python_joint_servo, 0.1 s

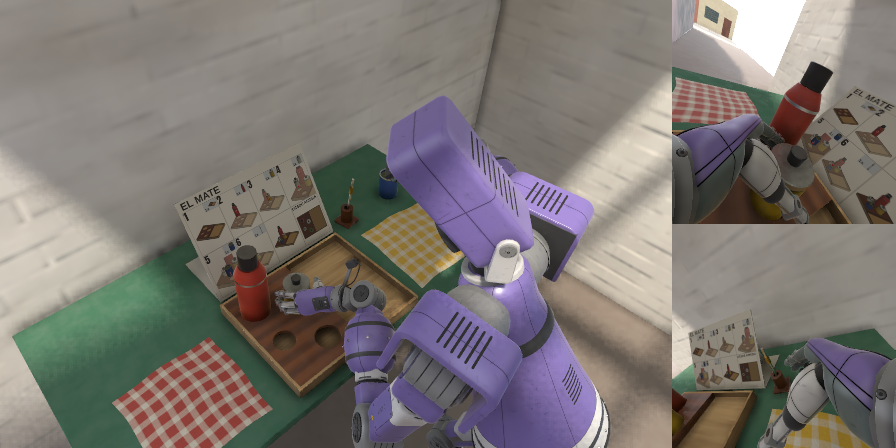R joints 26 48 28 74 96 -74 0, 469 -461 173, 19 79 -58, 97 -24 0, 96, tips 15 -13 123, 21 106 124, 4 106 126, -12 106 122. L joints 35 6 -50 104 -44 -80 135, 521 -3 106, 77 -38 -52, -43 -90 2, 95, tips 15 8 124, 21 -102 126, 4 -102 125, -12 -102 122. Torso joints 465. Base. Camera -73 646 1154, 43 -59 -68, -81 -59 0
right.servo_j([0.454, 0.836, 0.493, 1.286, 1.674, -1.300, 0.001])
right.gripper.move(0.096)
right.move_thumb(0.015, -0.013, 0.123)
right.move_index(0.021, 0.106, 0.124)
right.move_middle(0.004, 0.106, 0.126)
right.move_ring(-0.012, 0.106, 0.122)
left.servo_j([0.618, 0.100, -0.868, 1.824, -0.775, -1.391, 2.350])
left.gripper.move(0.095)
left.move_thumb(0.015, 0.008, 0.124)
left.move_index(0.021, -0.102, 0.126)
left.move_middle(0.004, -0.102, 0.125)
left.move_ring(-0.012, -0.102, 0.122)
torso.move(0.465)
base.move(0.000, 0.000, 0.000)

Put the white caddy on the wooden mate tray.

right.move_thumb(0.015, -0.012, 0.123)
right.move_middle(0.004, 0.106, 0.125)
left.servo_j([0.603, 0.117, -0.869, 1.903, -0.770, -1.433, 2.312])
left.move_index(0.021, -0.102, 0.125)
left.move_middle(0.004, -0.102, 0.126)
left.move_ring(-0.012, -0.101, 0.122)
